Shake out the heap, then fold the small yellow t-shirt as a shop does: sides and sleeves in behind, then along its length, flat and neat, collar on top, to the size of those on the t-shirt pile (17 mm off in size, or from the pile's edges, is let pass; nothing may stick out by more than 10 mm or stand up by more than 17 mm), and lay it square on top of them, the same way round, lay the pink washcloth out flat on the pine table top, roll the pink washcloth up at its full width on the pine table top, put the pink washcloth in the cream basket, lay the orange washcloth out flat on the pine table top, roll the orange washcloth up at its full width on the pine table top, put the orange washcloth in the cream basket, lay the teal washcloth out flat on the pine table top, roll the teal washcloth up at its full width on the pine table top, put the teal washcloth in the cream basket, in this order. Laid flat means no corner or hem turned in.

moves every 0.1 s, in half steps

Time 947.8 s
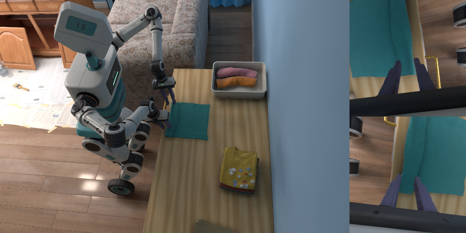C553 R447864506526595518596476487033e407767430 L453864549520595476404523513033e437762630

hold
L500500500500500500500
hold
hold
R502504499500500503503 L502504499501500504506
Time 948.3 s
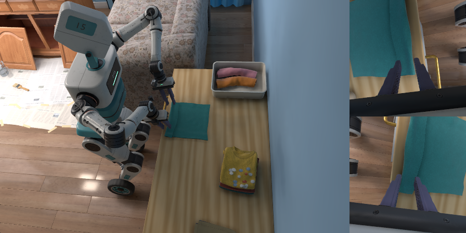C553 R447864506526595518596476487033e406768430 L452864549521595476404524513033e437761630

R503508500500500507500 L506508498500500507500
R503514500501500512500 L508514497501500512500
R504518499503500515500 L506518498503500515496
R503520498503500515500 L503520498503500515500
R502522499501500512500 L502522499501500512500
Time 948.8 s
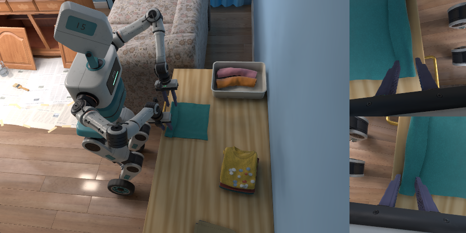C553 R447867506517597519598486487036e408770431 L454867548511597478402515513039e439765628

R500522500 L501522502
R500520500e507504507 L501520502
R500516500 L500516500
R502512499 L500512500
hold
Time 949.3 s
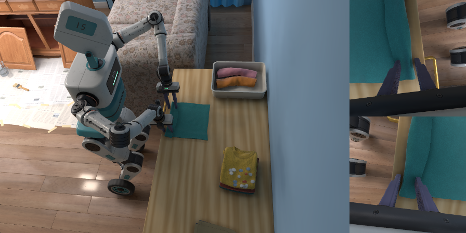C553 R448873506513597519599489487036e410772433 L454873548508597478401511513035e441768627

R500502500
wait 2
R498500501500500500488 L498502501501500502489
R496500501
R494500502501500502500 L496500501
R496500501 L493500500
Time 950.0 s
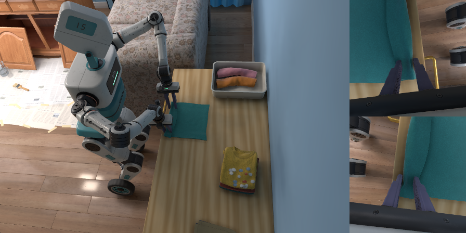C553 R447873506513597519599489487024e410772433 L453873548507597478401510513024e441768627

hold
L500502500
hold
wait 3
R497500500500500500490 L497500500500500500490
R496500501 L496500501500500500490
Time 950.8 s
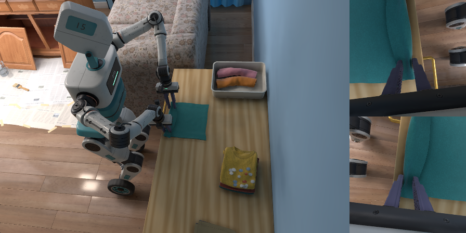C553 R446873506513597519599490487024e410772432 L453873548507597478401510513024e441768627

R494500502 L496500501500500500490e499492496
R496500501 L496500501
R497500500
R499502498500500500497 L498502501500500500497
R500502500
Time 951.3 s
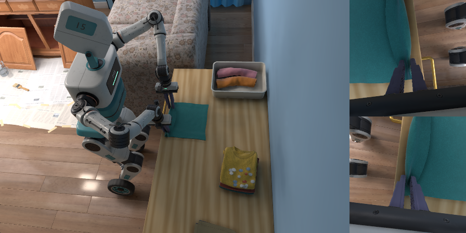C553 R446873506513597519599490487012e410772432 L452873549508597478401511513015e440767627

hold
hold
hold
hold
R500500500500500500497 L501500502501500502497
R500500500500500500505 L501500502501500502497
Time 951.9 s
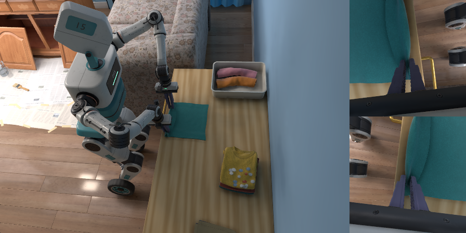C553 R445873506513597519599490487012e410772432 L452873549507597478401510513010e440767627

L500500500500500500497
R500500500
R500500500500500500505 L501502502500500500497
hold
R500502500500500500505
hold
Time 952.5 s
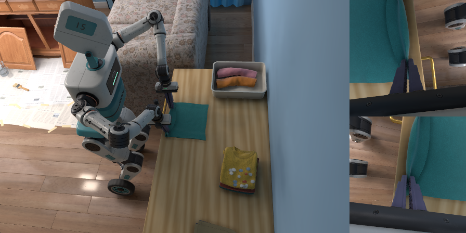C553 R445872506513597520599489487007e410772432 L452872549507597478401510513006e440767627

hold
R500500500499502506500 L497500502502500506505
R499494498502502513500 L492496503501500512500
R494490499504500519500 L490492503501500519500
R494486499506500525505 L493486500501500526500
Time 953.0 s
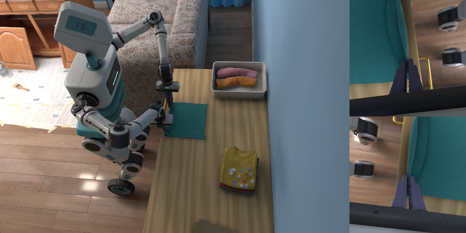C553 R445871506503598521599500486006e410772432 L450871549497598479401500513005e440768628

R499482498507500530500 L498482501500500532500
R504480499508500531500 L506480501499500533500
R506484498509502533505 L507484500500500534500
R509488496509502533500 L509488499500498534500
R510492497510502532500 L510492500500498534500
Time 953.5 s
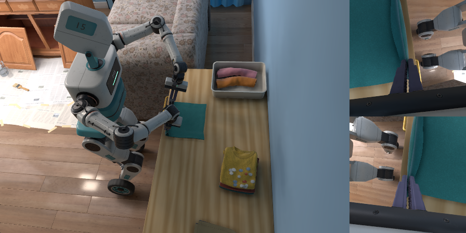C553 R446867506476593529595528486005e413778435 L452867549469593479405471513005e442776627

R510494497510502532500 L510494500497498534500
R510498497510502532500 L510496500497496534500
R512498496509504533500 L513498501499496533500
R514498495508504531500 L514498500500498532500
R517498496507502527500 L517498500503498528500
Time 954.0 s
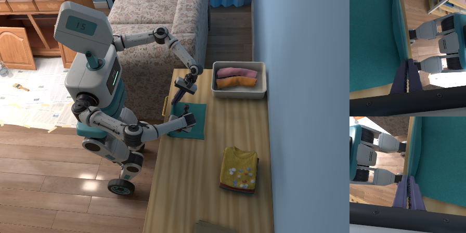C553 R450865505449576540580559489005e420788444 L455865549440576476420441511005e446788617

R519498496504500519500 L519498499502498520500
R518496497500500514500 L519498499502500513500
R513498498 L514498500503500508500
R510498497500500503500 L510498500502500503500
hold
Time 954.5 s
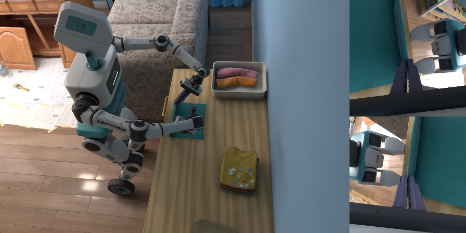C553 R454864505442571541574567489005e425793453 L459865548433570476426433510005e447794607

hold
hold
R503502498500498500500 L506498501500502500500
R507502495498496501500 L510498500
R514504495496496498500 L514504500502502496500
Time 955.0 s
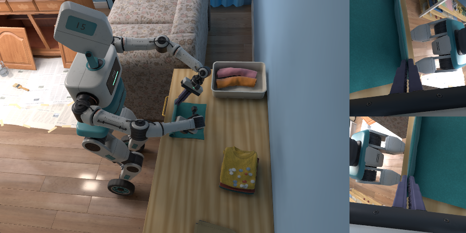C553 R455865504442571540574567490005e426794455 L461864548433571477426433510005e447794605

R519508496495498493500 L519508499501502492500
R521510495495496486500 L523510498502504486500
R524514495493496480500 L525514497503504480500
R524518495490496475500e494470485 L522518497503504473500
R522520497489496471500 L520520498502504469500
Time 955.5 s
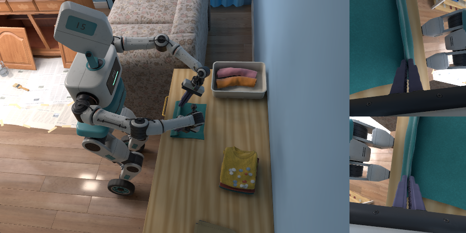C553 R460868503453582533584553489005e426791455 L466868547446582480416447512005e447792605

R516516498490498468500 L516516498501502467500
R512512499491498467500 L512512499501502467500e495454541
R509508499491498467500 L507508500500502466500
R504506499494498467500 L504504499498502467500
R503502500495500469500 L503502500498500470500
